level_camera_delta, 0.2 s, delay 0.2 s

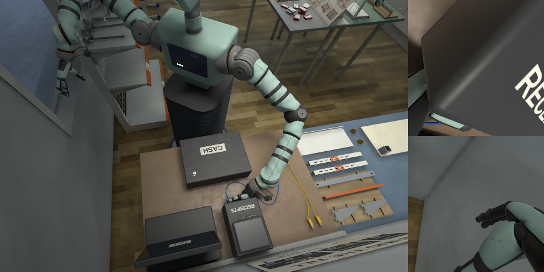R -547 643 607, 0 100 0, -44 0 -90, 81, tips 13 -10 103, 18 89 104, 3 90 105. L 131 881 173, -95 0 -32, -4 -99 12, 6, tips 12 -29 104, 16 -49 105, 4 -47 105. Base. Camera 926, 2 87 49, 100 -2 0

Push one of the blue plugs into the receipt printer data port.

R500500500500500500500 L500498495499499500494t505470484i500519491m500512494 B500500500
